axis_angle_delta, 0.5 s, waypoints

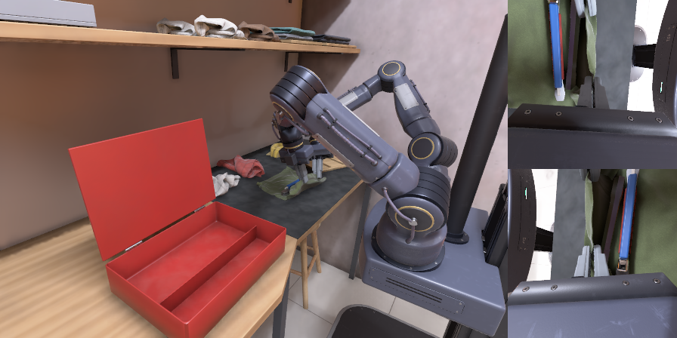R 405 -124 43, -28 53 -80, 95 7 -29, 5. L 411 -10 69, -26 -21 -94, -96 17 23, 2. Base. Camera 57 845 471, 51 -77 -38, -83 -56 2

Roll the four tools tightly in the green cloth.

right position: 0.4 0.1 -0.2; rotation: -0.84 -0.29 -0.46 0.1; gripper: 0.0
left position: 0.0 0.0 0.0; gripper: 0.2
base: 0.0 0.0 0.0
